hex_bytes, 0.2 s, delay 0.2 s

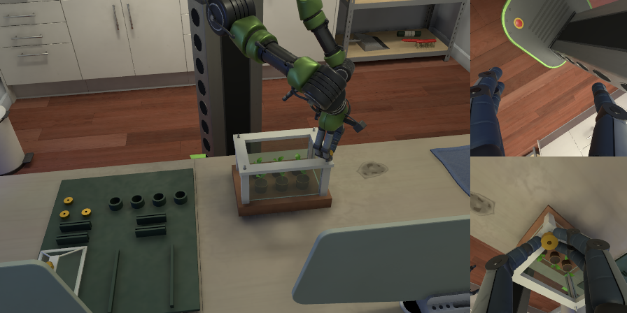R 225 700 876, 0 100 0, -63 0 -78, 16, tips 0 -18 145, 12 15 146, -12 15 146. L 241 936 1465, -31 94 14, -86 -34 38, 126, tips 0 75 145, 12 -74 147, -12 -74 147. Base. Camera 1640, -2 63 78, 100 3 0

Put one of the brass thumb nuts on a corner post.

7FF80483E800800800FE4800800800800800800800800800800800800800800800000800800800800800800800800800800800800
